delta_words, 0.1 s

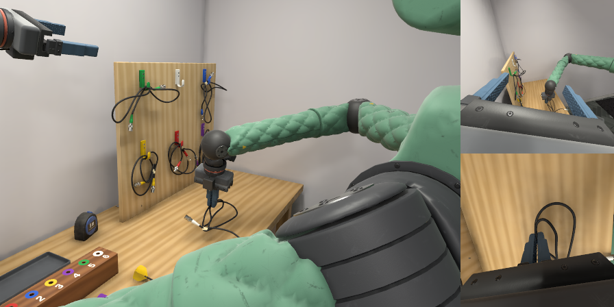R -34 450 1015, -3 97 24, 93 12 -36, 5. L -308 -15 714, 59 7 81, 76 31 -58, 110. Base. Camera 522, 1 27 96, 100 -5 0

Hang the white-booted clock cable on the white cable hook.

R left 6 up 49 near 3 tipaway 6 ccw 6 tipleft 5 close 5 L right 0 tipaway 0
